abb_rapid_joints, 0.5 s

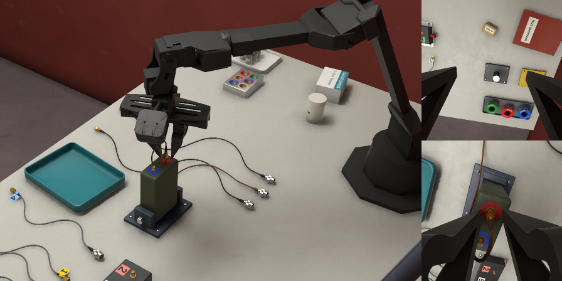R joints 43 28 67 0 87 -64, 417 -141 957, -2 -2 -100, -96 -28 2, 19. L joints -2 -1 77 4 106 -2, 397 470 1119, -3 -7 -100, 1 100 -7, 66. Camera -73 715 1734, 34 -72 -60, -88 -47 6
T_ROB_R: MoveAbsJ [42.7,27.6,67.3,0.1,86.5,-63.9], vmax, fine, tool0;
T_ROB_R: g_MoveTo 19.5;
T_ROB_L: MoveAbsJ [-2.2,-1.2,77.2,3.9,106.1,-1.9], vmax, fine, tool0;
T_ROB_L: g_MoveTo 66.0;

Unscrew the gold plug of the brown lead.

T_ROB_R: MoveAbsJ [42.7,27.6,67.3,-0.4,86.2,-2.3], vmax, fine, tool0;
T_ROB_R: g_MoveTo 19.4;
